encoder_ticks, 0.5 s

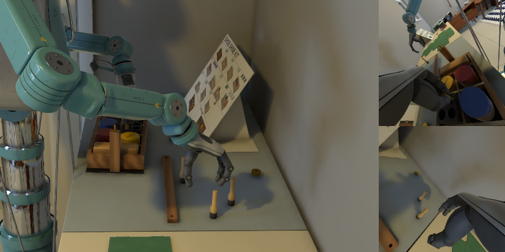R joints 42 56 -69 92 38 -38 39, 486 -311 133, 0 0 -100, 98 20 0, 59, tips 15 9 124, 24 83 125, 7 84 125. L joints -6 27 -22 111 49 -63 -47, 293 133 92, 1 -3 -100, -35 94 -4, 3, tips 15 -37 124, 24 -54 125, 6 -56 125. Torso joints 457. Base. Camera 325 -1461 800, 9 91 -41, 100 -8 5
2525,2686,1268,3095,2482,1618,2492,59,15,9,124,24,83,125,7,84,125,1974,2352,1796,3311,2600,1328,1508,3,15,-37,124,24,-54,125,6,-56,125,457,0,0,2048

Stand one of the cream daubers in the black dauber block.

2525,2686,1268,3095,2482,1618,2492,59,15,9,124,24,83,125,7,84,125,1974,2352,1796,3311,2599,1329,1508,12,15,-32,124,24,-58,125,6,-61,125,456,0,0,2048
